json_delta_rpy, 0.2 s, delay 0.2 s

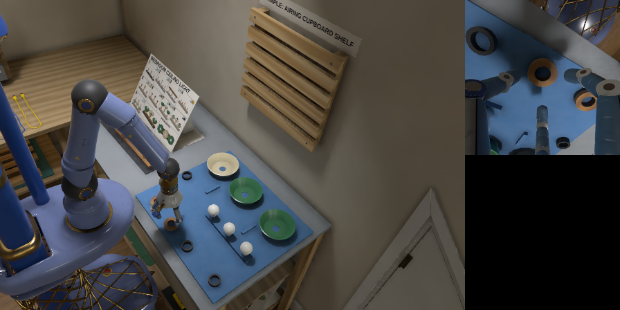R 306 -150 78, 0 0 -100, -2 100 0, 66, tips 0 -41 146, 36 20 146, -36 20 146. Base. Camera -52 -881 1200, 46 54 -70, 81 -58 8

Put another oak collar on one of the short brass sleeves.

{"arm": {"position": {"x": 0.4, "y": 0.3, "z": -20.8}}}
